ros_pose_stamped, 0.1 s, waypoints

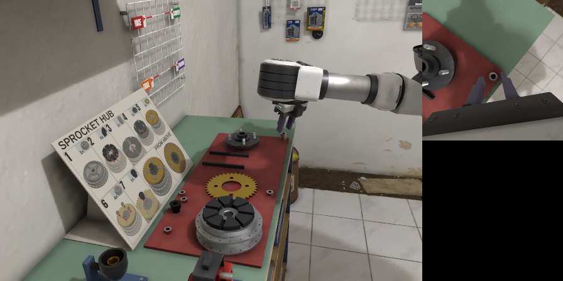R 690 -169 61, 29 -11 -95, -35 -94 0, 35. Base. Camera 193 902 558, 56 -71 -42, -80 -60 -5
pose: {position: {x: 0.6897, y: -0.1685, z: 0.0607}, orientation: {x: 0.972, y: -0.176, z: 0.154, w: 0.029}}
gripper: {position: 0.0355}
base: {forward: 0.0000, left: 0.0000, turn_left: 0.000}

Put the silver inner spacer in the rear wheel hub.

pose: {position: {x: 0.6898, y: -0.1687, z: 0.0525}, orientation: {x: 0.973, y: -0.173, z: 0.153, w: 0.028}}
base: {forward: -0.0003, left: -0.0002, turn_left: 0.000}
